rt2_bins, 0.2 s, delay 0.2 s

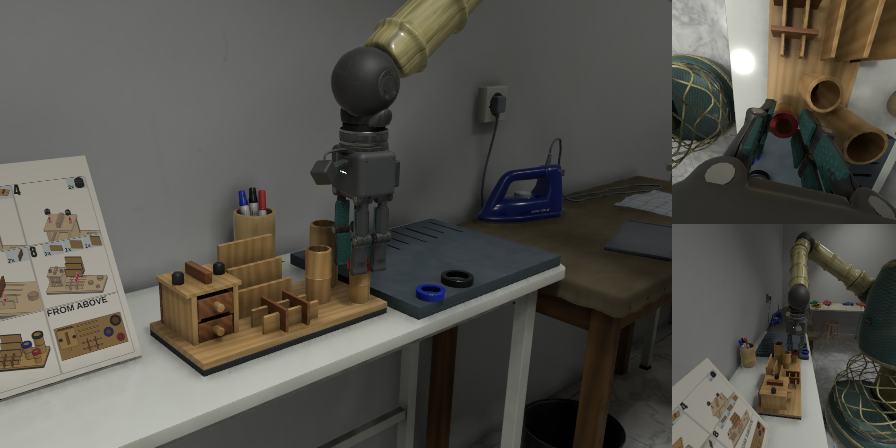R 579 112 84, 0 -1 -100, 95 -32 1, 32. Camera 21 766 377, 65 -71 -28, -73 -68 2

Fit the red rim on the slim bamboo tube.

0 128 127 126 128 128 128 204
